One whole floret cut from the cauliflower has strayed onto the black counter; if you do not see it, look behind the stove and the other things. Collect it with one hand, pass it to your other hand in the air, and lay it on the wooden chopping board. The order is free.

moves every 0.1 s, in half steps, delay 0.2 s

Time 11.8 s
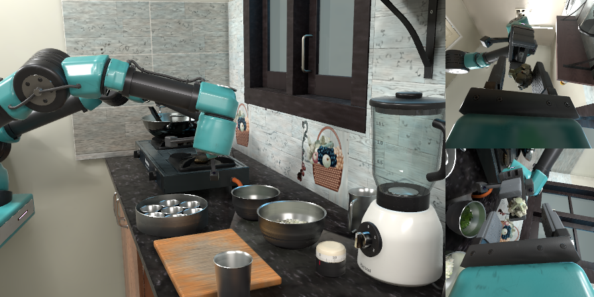C512 R493559550493519598473405517071 L492559550507481402596475512048

R499510540
R499506524500500500497
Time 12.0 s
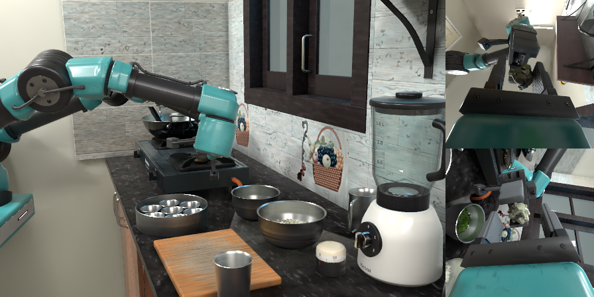C512 R493560555493519598473405516068 L492559550507481402596475512048

R500502516
R499502508500500500497
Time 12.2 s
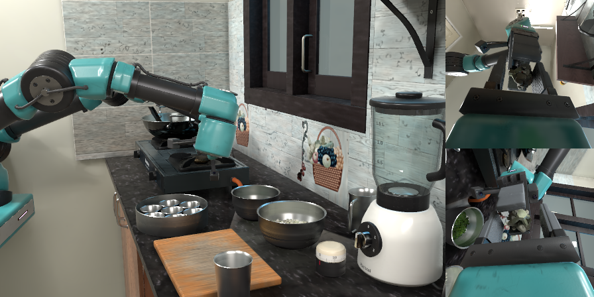C512 R493560557493519598473405517065 L492559550507481402596475512048

R500500503
R500500500500500500497
